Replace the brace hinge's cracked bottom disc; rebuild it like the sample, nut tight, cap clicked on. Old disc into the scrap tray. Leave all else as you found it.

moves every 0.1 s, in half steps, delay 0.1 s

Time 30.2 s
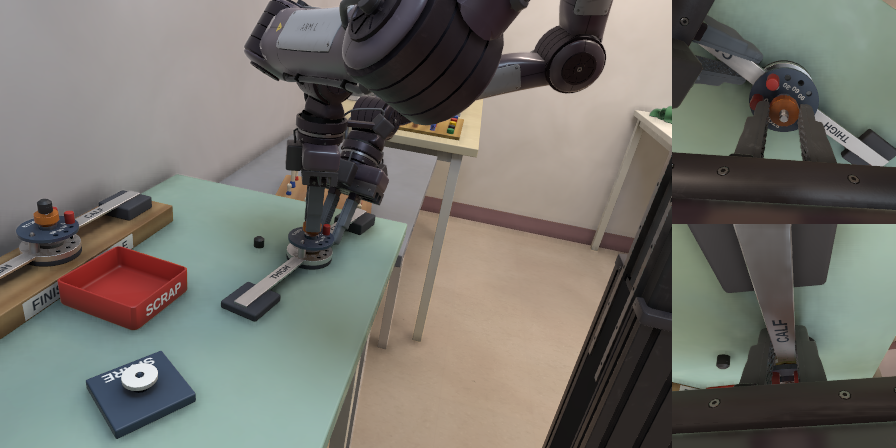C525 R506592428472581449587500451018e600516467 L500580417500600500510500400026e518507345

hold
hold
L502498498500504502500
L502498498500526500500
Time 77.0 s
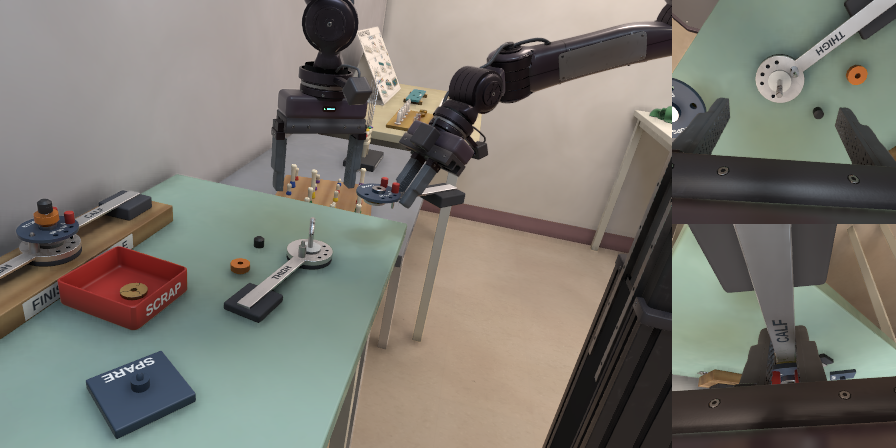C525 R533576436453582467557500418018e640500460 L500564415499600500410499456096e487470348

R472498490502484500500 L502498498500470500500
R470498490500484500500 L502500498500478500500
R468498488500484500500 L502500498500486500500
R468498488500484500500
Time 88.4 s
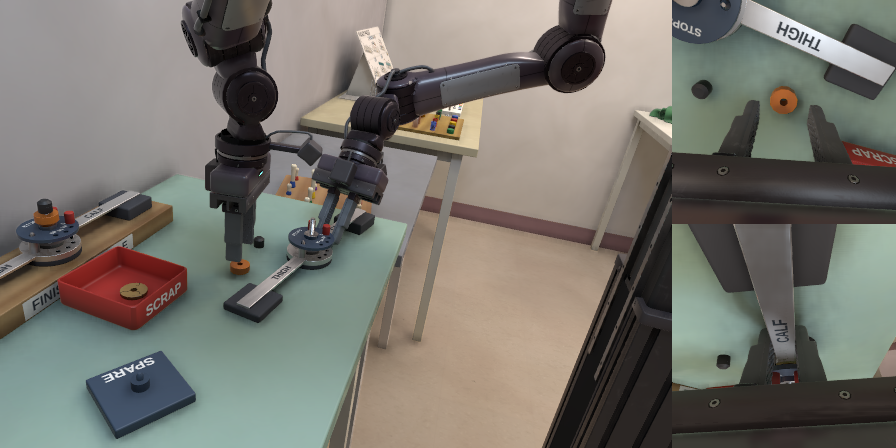C525 R506592428472582449588500452018e600516467 L476587403500600500486500401043e492480340

L502520498
L502520500
L502520500
L502514498
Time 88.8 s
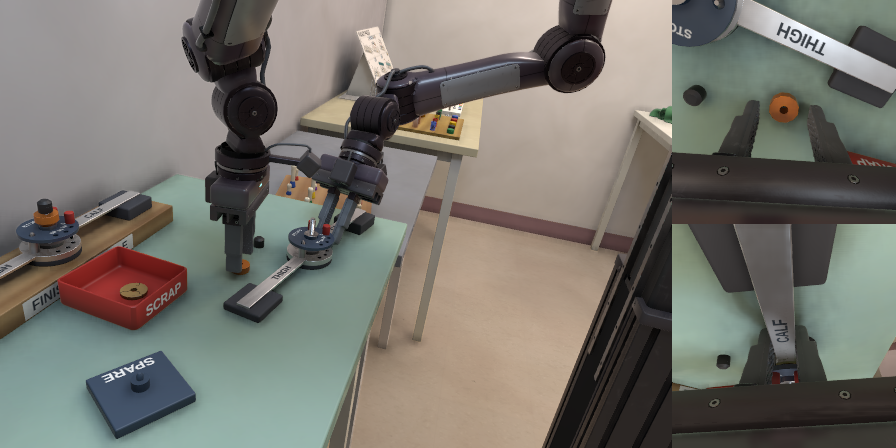C525 R506592428472582449588500452018e600516467 L476591402500600500487500401043e493482342

L502508498
hold
L502500500
hold
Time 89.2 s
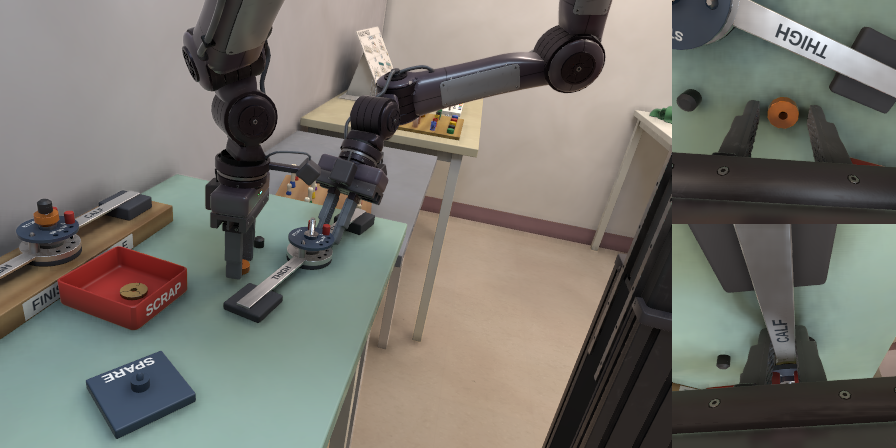C525 R506592428472582449588500452018e600516467 L476593402500600500487500401043e494483342

hold
L502498500500498500460
L502498500500498500460
L502498498500500500460
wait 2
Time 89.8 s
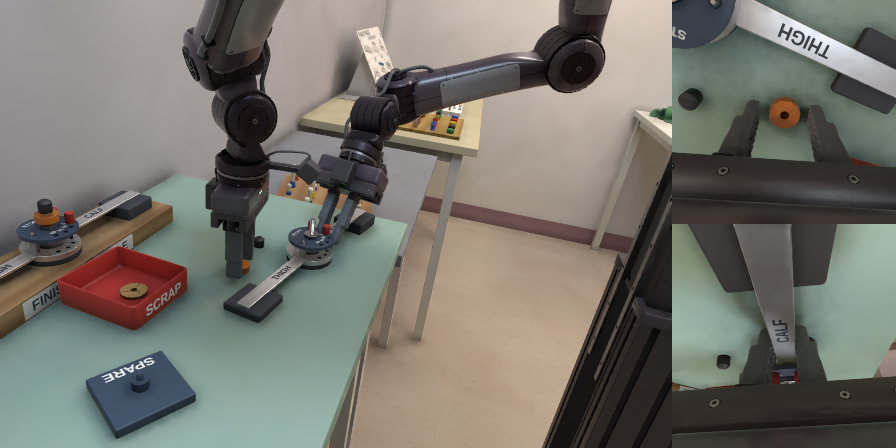C525 R506592428472582449588500452018e600516467 L476593402500600500487500401036e494483342

L502500500500500500471
L502498500
L502494500
L502488498
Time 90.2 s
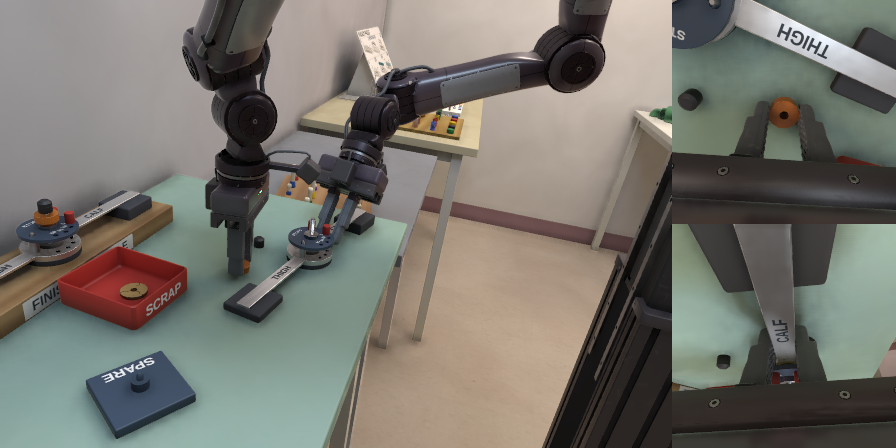C525 R506592428472582449587500452018e600516467 L476592403500600500487500401026e494483342

L502476498
L502464500500502500500
L502448500500504500500e486474488
L504438502500506500500e484468486
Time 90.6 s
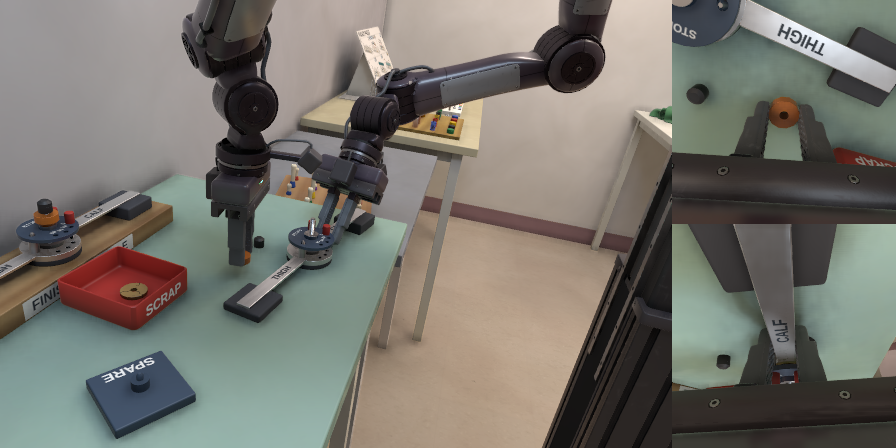C525 R506592428472582449588500452018e600516467 L476585403500600500486500401026e492479339

L520440508500508500500
L538450520500508500500
L562468535500508500500
L580484545498510500500
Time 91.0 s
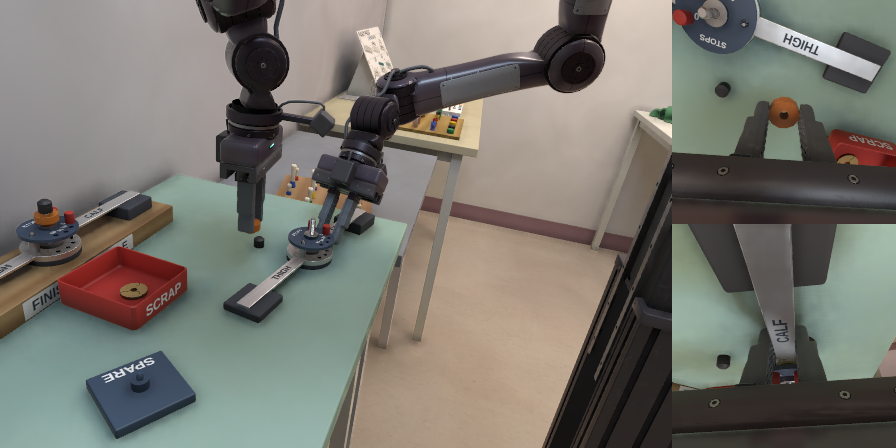C525 R506592428472582449588500452018e600516467 L484574407500600500480500402026e490476339

L582496547498510500500
L572500543500508500500
L552504528e506508530
L530504516502502500500
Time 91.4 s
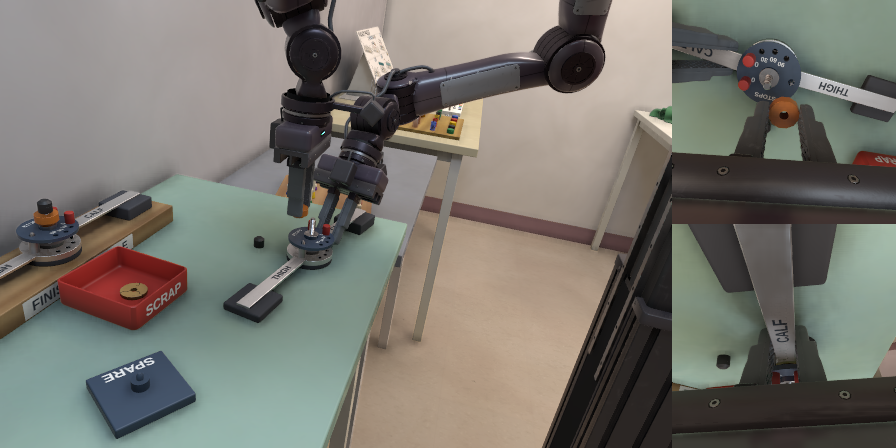C525 R506592428472582449588500452018e600516467 L498574416500600500474500403026e492479347

L512500506
hold
hold
hold
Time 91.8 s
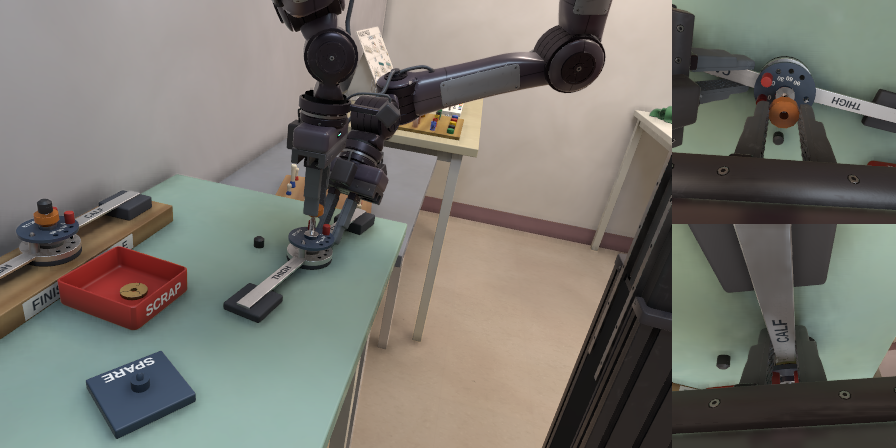C525 R506592428472582449588500452018e600516467 L500574417500600500474500403026e492479348

L502500498
L502502498
L502506498
L500508498
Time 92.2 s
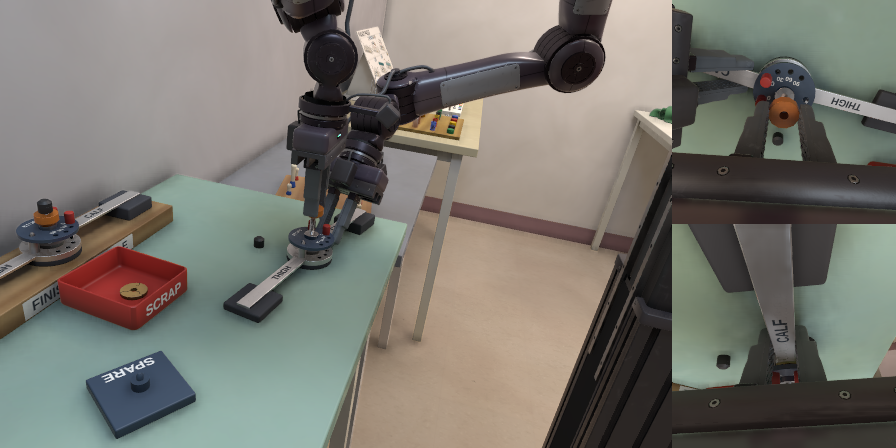C525 R506592428472582449588500452018e600516467 L501575417500600500474500403026e492480348

L500512498
L502516498
L502518498
L502520498500502500500
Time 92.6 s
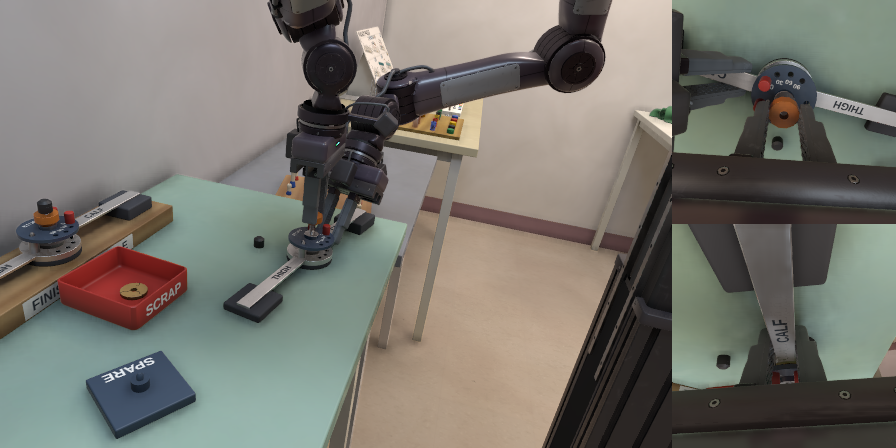C525 R506592428472582449588500452018e600516467 L500578417500600500474500403026e493481348

L502516498500504500500
L502510500500510500500
L502504500500534500500
L502504500500562500500
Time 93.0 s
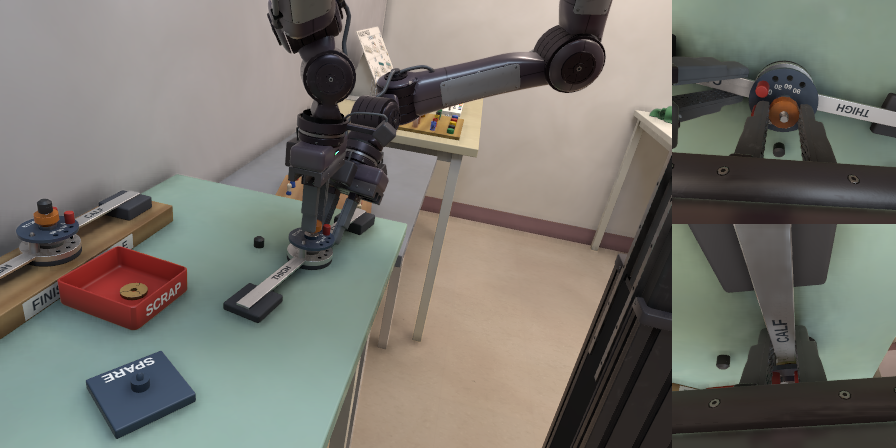C525 R506592428472582450587500452018e600516467 L500581417500600500456500410026e493481350

L502504500500588500500e486472518
L502504500500604500500
L502504500500608500500
L502504500500610500500e488466526
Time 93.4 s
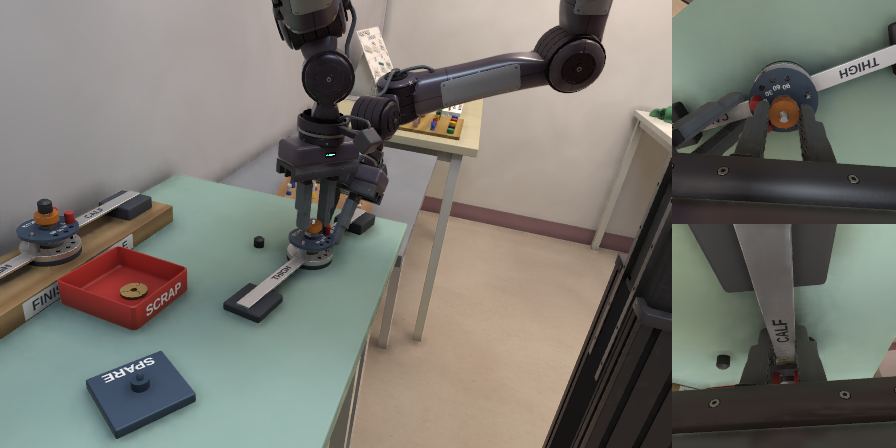C525 R506592428472582450587500452018e600516467 L500581417500600500406500465026e490475353

L502504500500610500500
L502504500500610500500
L502504500500610500500e494464530
L502504500500610500500
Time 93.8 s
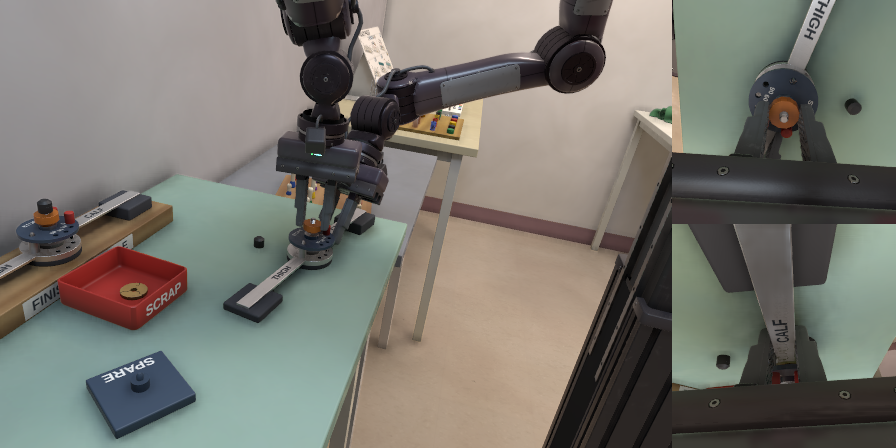C525 R506592428472582450587500452018e600516467 L500581417500600500411500546026e488467359

L502504500500610500500e498478520
L502504500500610500500e500494510
L502504500500610500500e502504502
L502504500500610500500e502504502
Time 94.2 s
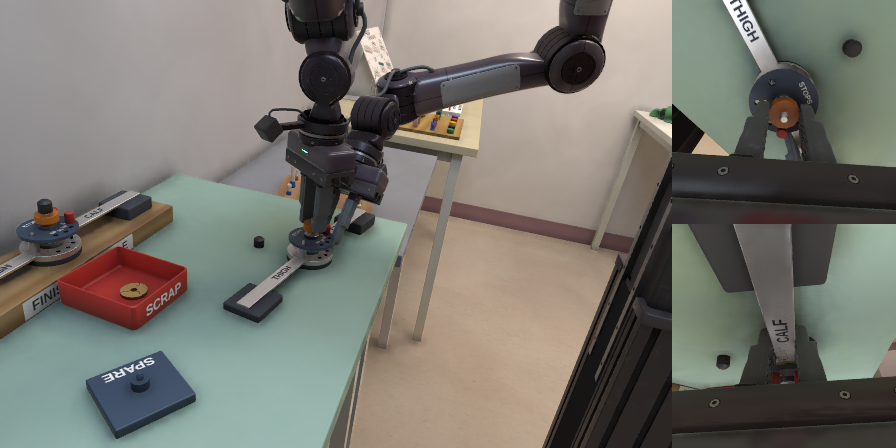C525 R506592428472582449587500452018e600516467 L500581417500600500463500593026e487464361

L502504500500610500500e502502506
L502504500500610500500e502502504
L502504500500610500500e502504504
L502504500500610500500e502508500
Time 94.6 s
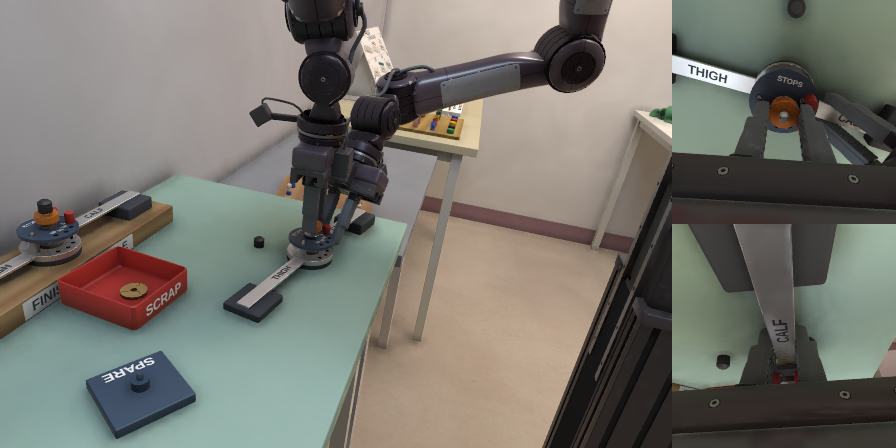C525 R506592428472582449588500452018e600516467 L500581417500600500544500590026e487463361

L502504500500610500500e502504502
L502504498500610500500e502500506
L502504498500612500500e502504506
L502504498500612500500e502506504
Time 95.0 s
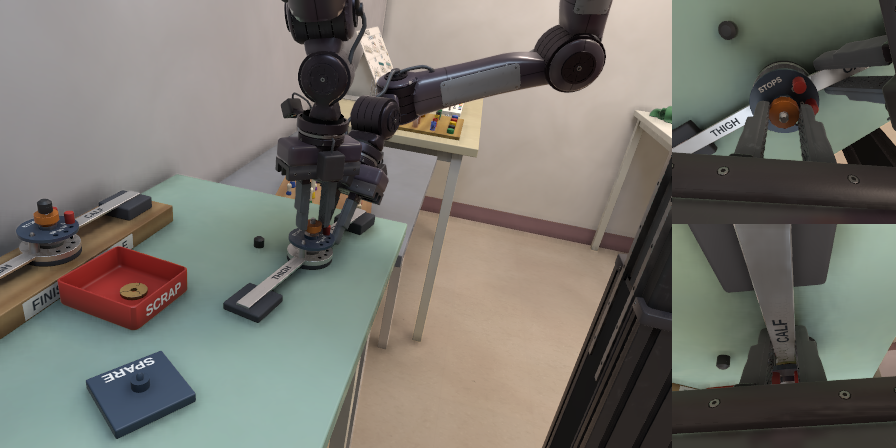C525 R506592428472582449588500452018e600516467 L500581417500600500596500529026e487463361

L502504498500610500500e502502506
L502504498500610500500e502504504
L502504498500610500500e502506502
L500504498500610500500e502506502
